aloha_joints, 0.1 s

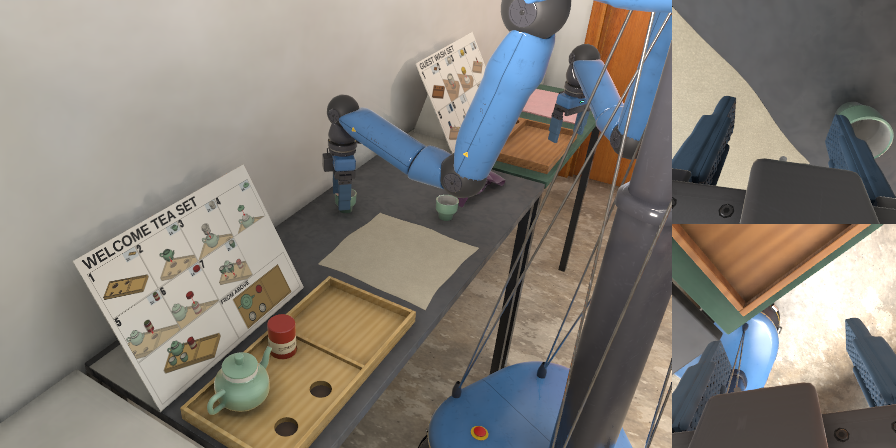R joints 24 0 114 0 -112 -24, 401 -361 121, 4 -2 -100, 0 -100 2, 94. L joints 21 9 99 -1 -107 47, 458 366 93, -1 1 -100, 93 -37 -1, 74. Torso joints 746. Base. Camera -683 1070 863, 72 -44 -54, -51 -86 1
[0.370, 0.154, 1.720, -0.016, -1.874, 0.814, 0.79, 0.424, 0.002, 1.993, -0.002, -1.951, -0.425, 1.00, 0.746, 0.000, 0.000, 0.000]

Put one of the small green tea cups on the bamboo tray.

[0.276, 0.210, 1.638, -0.012, -1.845, 0.858, 0.79, 0.424, 0.002, 1.993, -0.001, -1.951, -0.425, 1.00, 0.746, 0.000, 0.000, 0.000]
